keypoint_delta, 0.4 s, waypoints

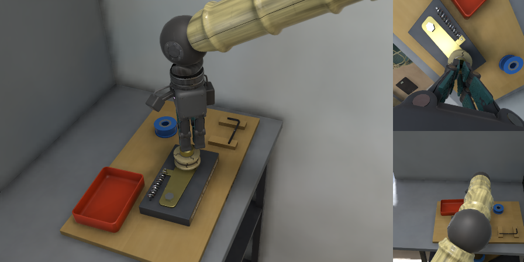R -35 548 633, 0 100 1, -21 -1 98, 8. Camera 660, -3 64 77, 100 5 0

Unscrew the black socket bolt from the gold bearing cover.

R493500508511500519486500481
